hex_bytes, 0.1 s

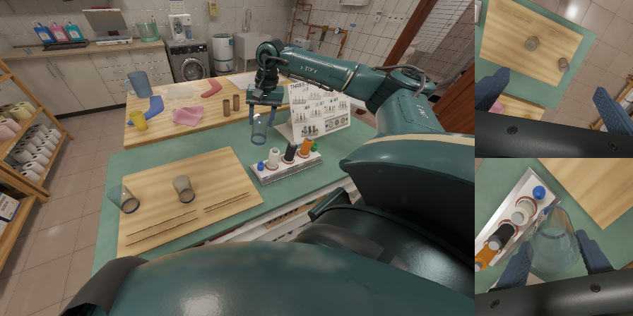R 84 321 493, -1 100 0, -99 -1 16, 57. L -242 -5 222, 0 100 0, -82 0 -57, 110. Base. Head -34 46. Camera 564, 0 72 70, 100 0 0

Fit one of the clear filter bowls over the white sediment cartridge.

84074780380080E73395B800800800800800800000800800800800800
